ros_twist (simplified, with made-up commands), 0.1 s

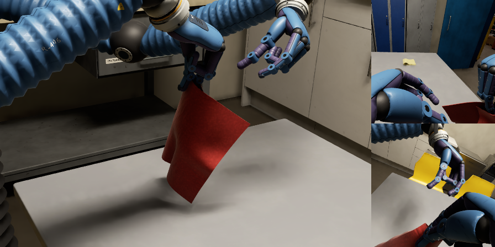R 812 -157 252, -14 26 -96, 87 49 0, 0, tips 17 30 144, 15 43 143, 7 37 68, -10 35 57. L 916 -74 269, -55 -56 -62, -71 71 0, 28, tips 16 -10 144, 15 -71 142, 6 -35 80, -9 -32 71. Camera 1002 -994 560, -21 89 -41, 97 24 3

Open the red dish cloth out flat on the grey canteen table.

right_twist: {linear: {x: -0.001, y: -0.003, z: 0.000}, angular: {x: 0.02, y: 0.00, z: -0.03}}
right_gripper: {position: 0.000}
right_thumb: {thumb_x: 0.000, thumb_y: 0.000, thumb_z: 0.000}
right_index: {index_x: 0.000, index_y: 0.000, index_z: 0.000}
right_middle: {middle_x: 0.000, middle_y: 0.000, middle_z: 0.000}
right_ring: {ring_x: 0.000, ring_y: 0.000, ring_z: 0.000}
left_twist: {linear: {x: 0.000, y: 0.002, z: 0.000}, angular: {x: 0.00, y: 0.00, z: 0.00}}
left_gripper: {position: 0.025}
left_thumb: {thumb_x: 0.000, thumb_y: 0.000, thumb_z: 0.000}
left_index: {index_x: 0.000, index_y: 0.000, index_z: 0.000}
left_middle: {middle_x: 0.000, middle_y: 0.000, middle_z: 0.000}
left_ring: {ring_x: 0.000, ring_y: 0.000, ring_z: 0.000}
